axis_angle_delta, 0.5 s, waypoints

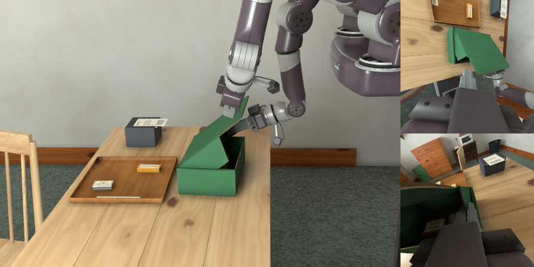R 453 -117 902, 93 -5 -36, -11 -99 -12, 7. L 438 174 1062, 20 -56 -81, -27 -82 50, 0. Base. Camera 373 1487 1520, 10 -93 -36, -99 -9 -5

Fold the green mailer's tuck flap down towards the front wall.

right position: 0.0 0.0 0.1; rotation: 0.88 0.41 0.26 0.4; gripper: 0.6
left position: 0.0 0.0 0.9; rotation: -0.09 0.79 -0.61 0.1; gripper: 0.0
base: 0.0 0.0 0.0
